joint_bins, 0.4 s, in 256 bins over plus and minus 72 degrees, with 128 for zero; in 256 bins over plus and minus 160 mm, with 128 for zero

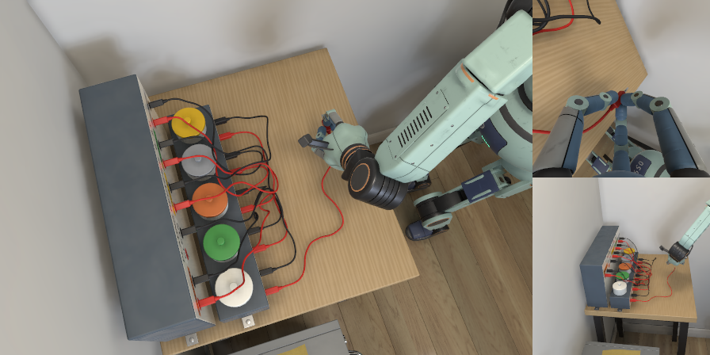R joints -21 30 102 125 -71 21, 461 -14 112, 6 -76 -64, -83 -39 39, 7, tips 0 -14 146, 7 4 143, -12 7 146. Torso joints 229. Camera 668 385 1026, -6 -33 -94, -97 22 -2

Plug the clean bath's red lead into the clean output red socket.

120 118 126 112 141 103 0 128 129 127 126 127 127 130 126 127 128
